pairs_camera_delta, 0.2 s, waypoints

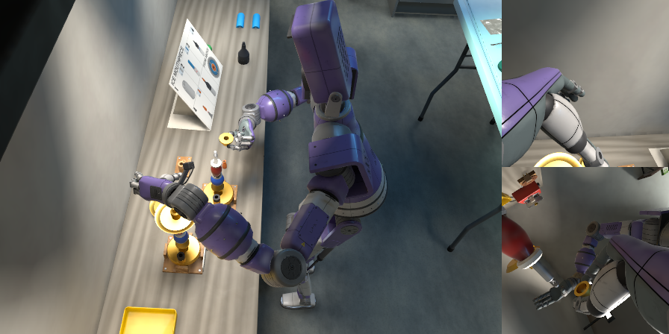R -80 -83 1556, -71 17 -68, 59 67 -45, 14, tips 15 26 124, 15 64 125, 7 45 62, -10 43 56. L -258 25 1275, -4 -24 97, 100 -2 3, 96, tips 15 12 123, 21 -106 124, 4 -106 125, -13 -107 122. Base. Camera 1522, 2 -59 -81

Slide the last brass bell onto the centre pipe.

R: position x=-5 y=+0 z=-6 rotation rx=-1.1 ry=+0.3 rz=-0.7 grip=-13 thumb thumb_x=+1 thumb_y=+20 thumb_z=-6 index index_x=+3 index_y=-19 index_z=-7 ring ring_x=+0 ring_y=+0 ring_z=+0 | L: position x=+0 y=+0 z=+0 | base forward=+0 left=+0 turn_left=+0.0
